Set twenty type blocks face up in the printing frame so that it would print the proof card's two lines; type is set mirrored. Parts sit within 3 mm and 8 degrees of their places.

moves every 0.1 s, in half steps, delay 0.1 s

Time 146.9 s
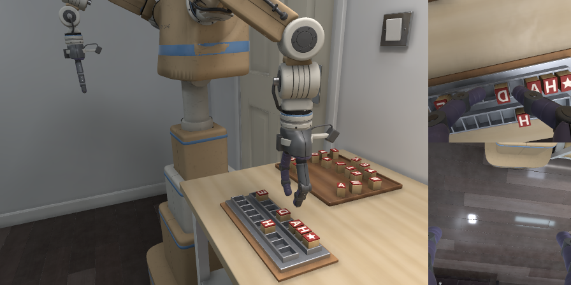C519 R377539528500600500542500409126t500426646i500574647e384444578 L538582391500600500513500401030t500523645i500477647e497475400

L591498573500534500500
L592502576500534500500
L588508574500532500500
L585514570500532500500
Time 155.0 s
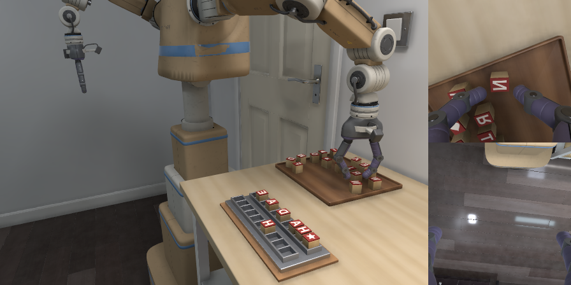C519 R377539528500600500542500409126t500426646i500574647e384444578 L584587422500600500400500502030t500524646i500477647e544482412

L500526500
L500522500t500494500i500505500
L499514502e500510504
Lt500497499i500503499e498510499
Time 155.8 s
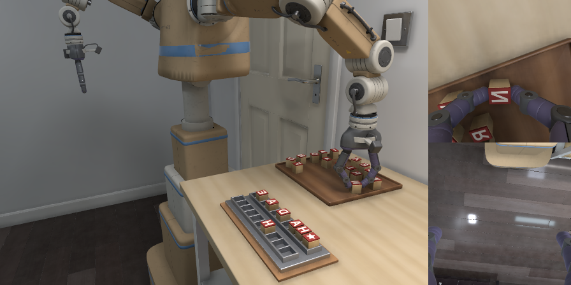C519 R377539528500600500541500409126t500426646i500574647e384444578 L584593421500600500400500501019t500518646i500483646e546484414

L501494503i500514495
L501480503
L501462503
L501450503
L497444501
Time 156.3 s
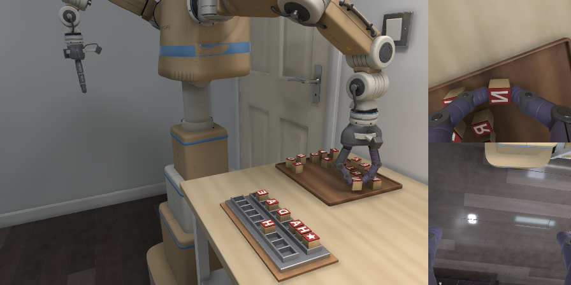C519 R377539528500600500541500409126t500426646i500574647e384444578 L584590421500600500400500501019t500518646i500483646e544483413

L488456492499498502500
L474470480499494502500
L451480464499490502500
L430486449500486500500
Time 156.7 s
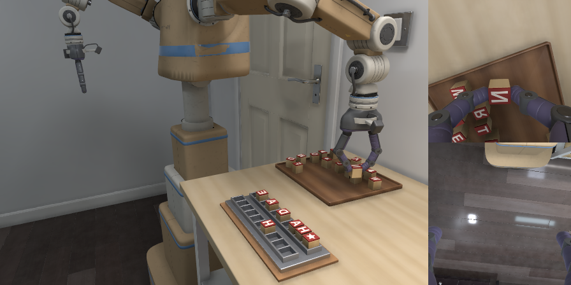C519 R377539528500600500541500409126t500426646i500574647e384444578 L581581419500600500400500499019t500518646i500483646e538482408

L419492439500484500500
L412496435500482500500
L415498437499482502500
L415498437499484502500
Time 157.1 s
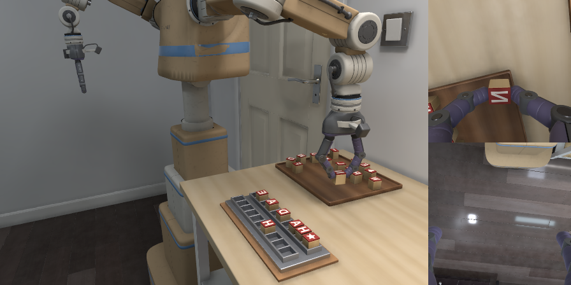C519 R377539528500600500541500409126t500426646i500574647e384444578 L564579407500600500401500488019t500518646i500483646e519482402

L415500434500484500500
L415502434500482500500
L414506436499482502500
L423508443499484502500
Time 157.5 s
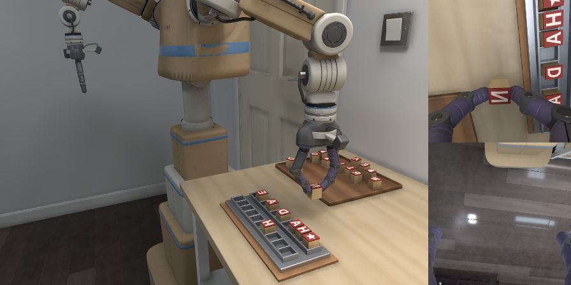C519 R377539528500600500541500409126t500426646i500574647e384444578 L546580392500600500403500475019t500518646i500483646e502480400

L439508456498488499500
L461504471498492499500
L480502487
hold
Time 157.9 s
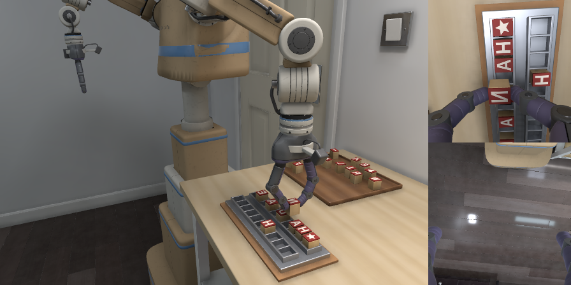C519 R377539528500600500541500409126t500426646i500574647e384444578 L533582383500600500406500466019t500518646i500483646e494479400

hold
hold
L503506504
L503516504
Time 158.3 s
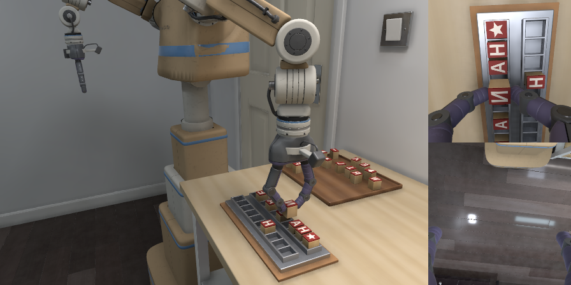C519 R377539528500600500541500409126t500426646i500574647e384444578 L532583382500600500406500466019t500518646i500483646e494479400

L501522503500498500500
L501522503
L503520504
L501518503t500493498i500510497
